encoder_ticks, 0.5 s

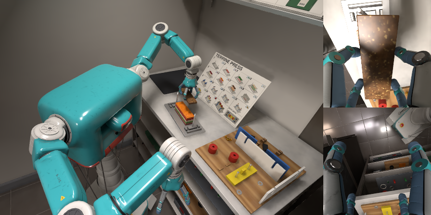R joints 78 46 -52 100 90 -107 -21, 454 -167 182, 0 0 -100, 0 100 0, 126, tips 0 -73 123, 72 0 123, 0 72 123, -72 0 123. L joints 38 121 -41 130 -69 71 117, 285 455 165, 1 1 -100, 2 100 1, 76, tips 0 46 123, 44 0 123, 0 -44 123, -45 0 123. Torso joints 438. Base. Camera 557 -504 831, -33 71 -62, 88 46 6
2936,2568,1460,3189,3070,829,1810,126,0,-73,123,72,0,123,0,72,123,-72,0,123,2482,3430,1586,3530,1266,2861,3376,76,0,46,123,44,0,123,0,-44,123,-45,0,123,438,0,0,2048

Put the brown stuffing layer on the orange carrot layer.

2935,2568,1460,3189,3070,829,1809,126,0,-73,123,72,0,123,0,72,123,-72,0,123,2419,3310,1597,3575,1127,2843,3570,61,0,43,122,39,0,122,-1,-38,123,-38,0,122,438,0,0,2048
